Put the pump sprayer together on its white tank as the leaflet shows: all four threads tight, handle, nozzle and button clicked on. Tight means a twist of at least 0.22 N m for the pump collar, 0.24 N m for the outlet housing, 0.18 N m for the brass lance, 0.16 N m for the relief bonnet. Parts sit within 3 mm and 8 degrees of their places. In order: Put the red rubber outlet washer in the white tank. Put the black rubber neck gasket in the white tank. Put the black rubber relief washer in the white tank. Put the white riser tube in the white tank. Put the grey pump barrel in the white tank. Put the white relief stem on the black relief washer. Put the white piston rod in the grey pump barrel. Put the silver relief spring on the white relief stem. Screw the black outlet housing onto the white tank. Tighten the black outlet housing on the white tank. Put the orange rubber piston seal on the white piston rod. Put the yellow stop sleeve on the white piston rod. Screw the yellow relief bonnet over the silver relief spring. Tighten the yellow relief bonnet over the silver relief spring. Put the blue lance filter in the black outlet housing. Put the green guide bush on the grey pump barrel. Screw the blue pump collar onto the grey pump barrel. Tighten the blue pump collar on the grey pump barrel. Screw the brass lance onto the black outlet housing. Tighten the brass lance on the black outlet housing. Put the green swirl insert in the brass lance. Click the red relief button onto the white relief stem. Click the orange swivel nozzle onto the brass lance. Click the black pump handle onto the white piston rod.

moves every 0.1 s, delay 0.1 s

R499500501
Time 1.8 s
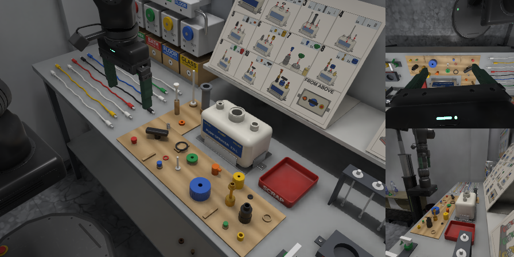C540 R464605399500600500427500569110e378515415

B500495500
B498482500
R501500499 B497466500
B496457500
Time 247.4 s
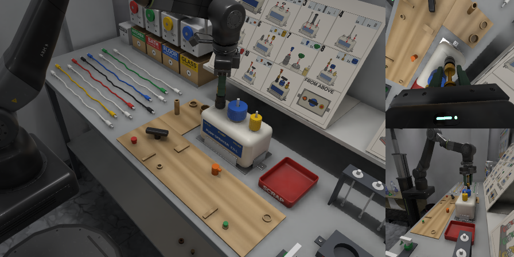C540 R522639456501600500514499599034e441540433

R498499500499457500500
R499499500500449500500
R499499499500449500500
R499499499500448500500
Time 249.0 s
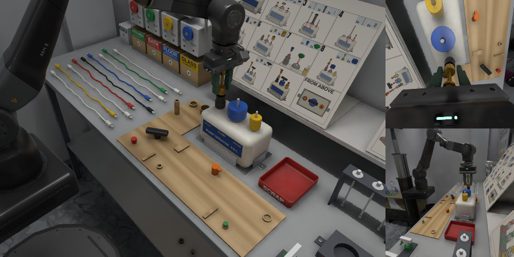C540 R521639456501600500417501444034e441540433

hold
R499499499500501500493
hold
R499499500500500500493
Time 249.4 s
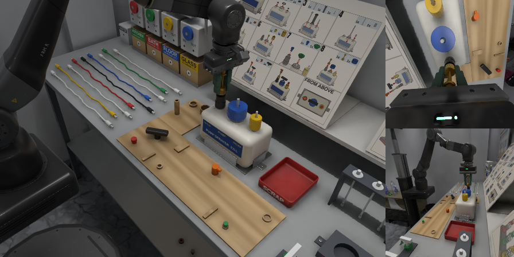C540 R521639456501600500417501445025e441540433

R499499500500503500500
R499499500500521500500
R499500500500541500500
R499500500501550500500
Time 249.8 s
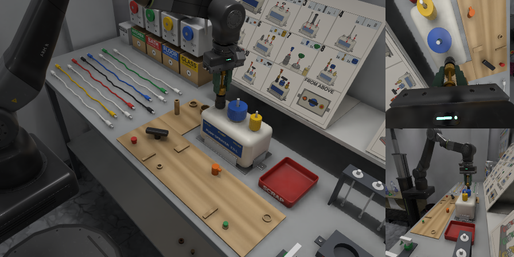C540 R521639456501600500404501472025e441540433

R499500500501551500500
R499500500500552500500
R499500500500552500500
R499500500500552500500
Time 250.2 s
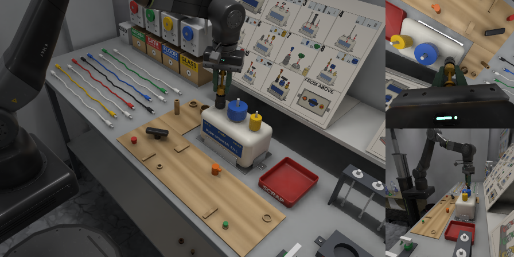C540 R521639456501600500407501537025e441540433

R499500500500552500500
R499500500500552500500
R499500500501552500500
R499500500501552500500
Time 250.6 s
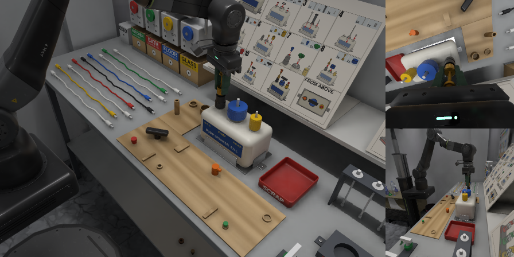C540 R521639456501600500459500591025e441540433

R499500500500552500500
R499499500500552500500
R499499500501552500500
R499500500501552500500
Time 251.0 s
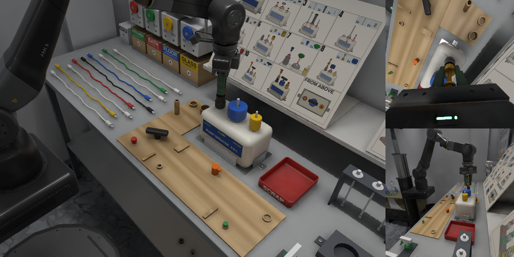C540 R521639456500600500543500590025e441540433

R499500500501552500500
R499500500501552500500
R499500500500552500500
R499500500500552499500
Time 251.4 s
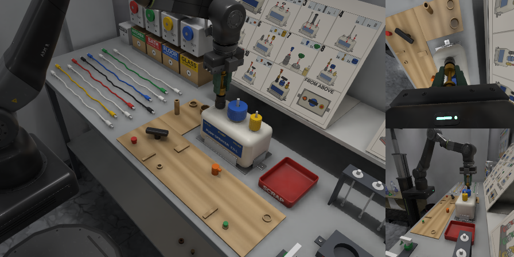C540 R521639456500600500590500544025e441540433

R499500500500552499500
R499500500500552500500
R499500500501552500500
R499500500500552499500
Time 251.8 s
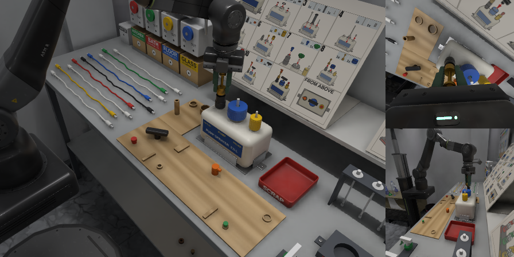C540 R521639456500600500592500461025e441540433

R499500500500548500500
R499499500500530500500
R499499500500511499500
hold
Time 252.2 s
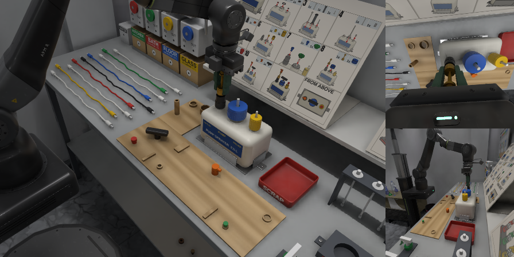C540 R521639456500600500565500424025e441540433

hold
R499499500500500500515
R499499500500500500510
hold
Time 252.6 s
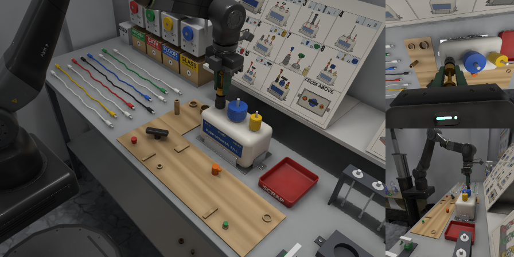C540 R521639456500600500565500424025e441540433

hold
hold
hold
R499499499500497500500
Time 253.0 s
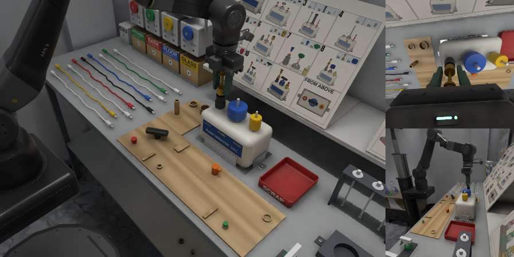C540 R522639456500600500565500424035e441540433

R499499499500478500500
R498500500500457500500
R498500500500446499500
R499499500500444499500
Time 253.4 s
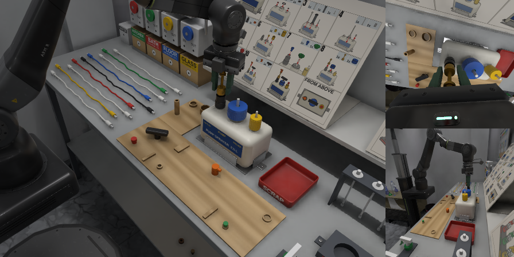C540 R521640456500600500590500457035e441540433

R499498500500444500500
R499499500500445500500
R499500499500445500500
R499499499500444500500
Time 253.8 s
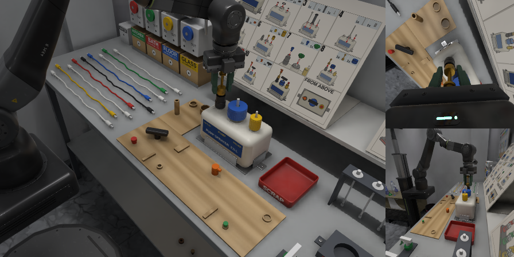C540 R522639456500600500593499537035e441540433

R499499500499444500500
R498499500499445500500
R498499500500445500500
R499499500500444500500
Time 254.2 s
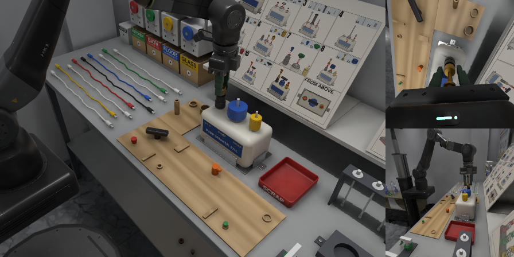C540 R521639456500600500537500593035e441540433

R499499500500444500500
R499499500500444500500
R499499500500445499500
R499499500500445499500
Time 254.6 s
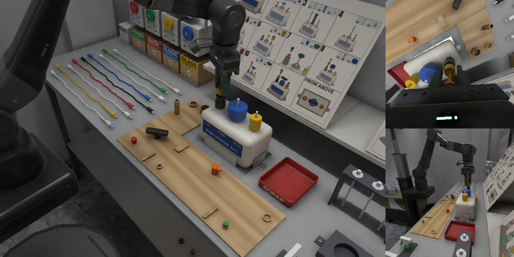C540 R522639456500600500457500590035e441540433

R498499500500444500500
R499499499499444500500
R499499499499445500500
R499499500500445500500
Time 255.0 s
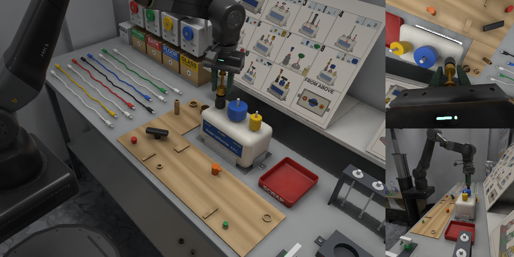C540 R522639456500600500402500520035e441540433

R499499500500444500500
R499499500500444499500
R498499500500445499500
R498499500500445500500
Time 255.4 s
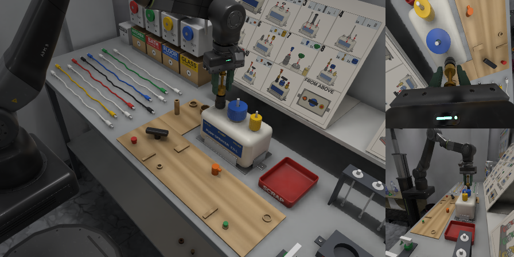C540 R522639456501600500413501451035e441540433

R499499500500444500500
R499500500500448500500
R499499500500467499500
hold
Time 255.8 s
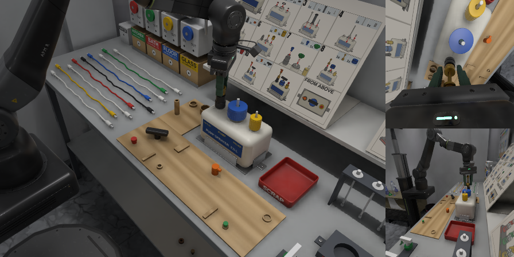C540 R521640456500600500471501404035e441540433

R498499500500498500500
R498499500500500500493
R499499500
hold
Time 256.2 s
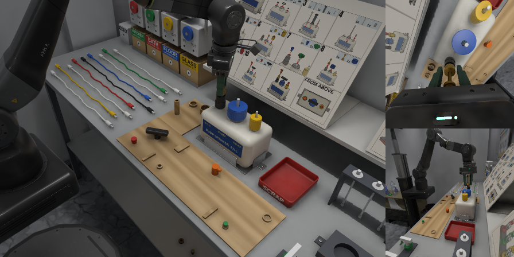C540 R521639456501600501475501403035e441540433

hold
R499499499500500500493
hold
R499499500500504500500
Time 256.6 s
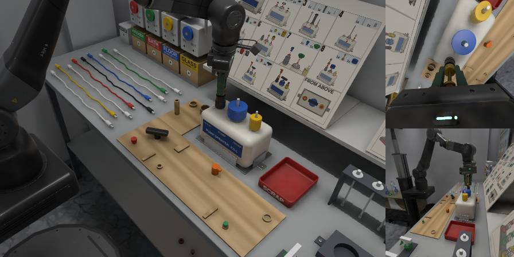C540 R521639456501600500475501403025e441540433

R499499500500521500500
R499499500500540500493
R499499500500550500504
R499499500500552500500
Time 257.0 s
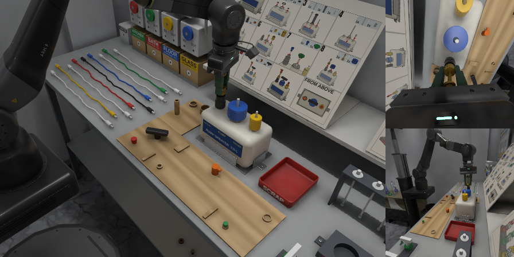C540 R521639456501600500440501420025e441540433

R499499500501552500500
R499499500501552500500
R499499500500552500500
R499499500500552500500
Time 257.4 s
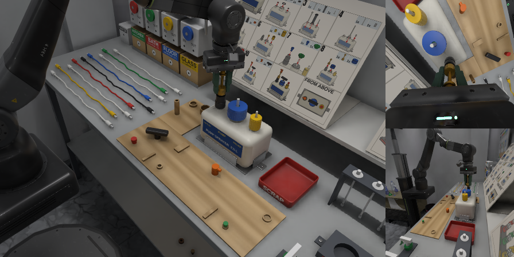C540 R521639456501600500401501484025e441540433

R499499500500552500500
R499499500501552500500
R499499500501552500500
R499499500500552500500
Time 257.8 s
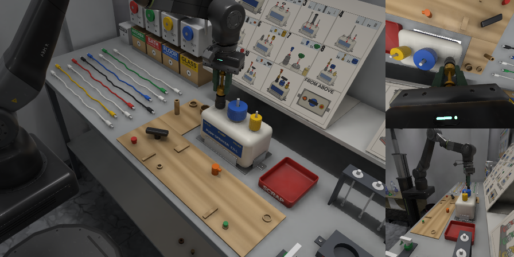C540 R521640456501600500418500557025e441540433

R499499500500552500500
R499499500500552500500
R499499500501552500500
R499499500501552500500
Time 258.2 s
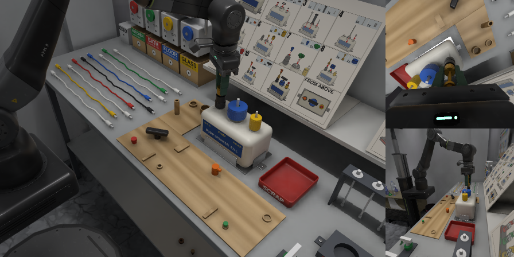C540 R521640456501600500480500598025e441540433

R499499500501552500500
R499499500500552500500
R499499500500552500500
R499499500501552500500
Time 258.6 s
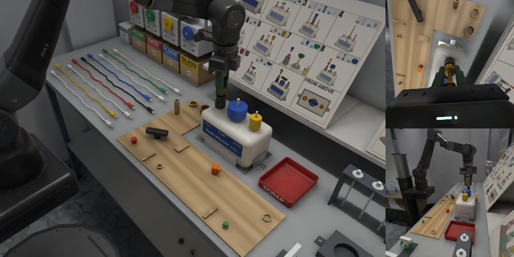C540 R521640456500600500562500579025e441540433

R499499500501552500500
R499499500500552500500
R499499500500552499500
R499499500500548499500
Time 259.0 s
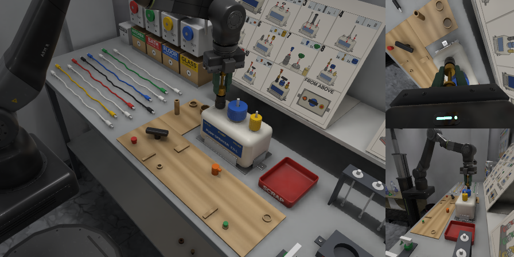C540 R521640456500600500597500523025e441540433

R499499500500530500500
R499500499500512500500
hold
hold
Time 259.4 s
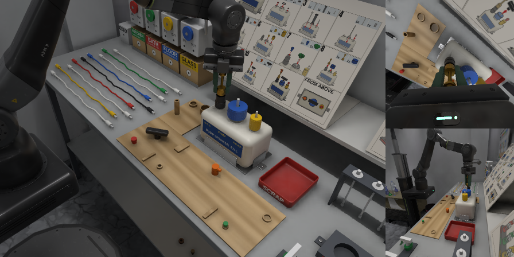C540 R521640456500600500599500487025e441540433

R499500500500501500515
R499500500500500500509
hold
hold
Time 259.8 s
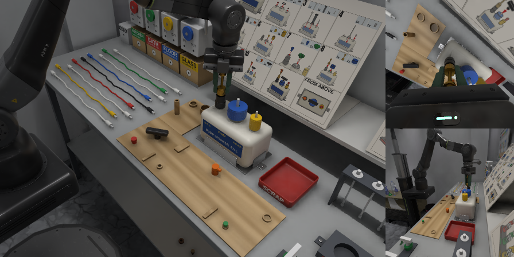C540 R521640456500600500599500487025e441540433

hold
hold
hold
hold
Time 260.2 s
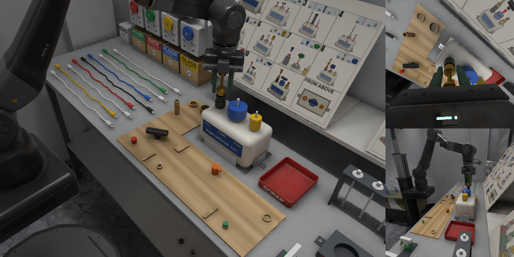C540 R522640456500600500599500487034e441540433

hold
R499484500
R499468499
R498455499
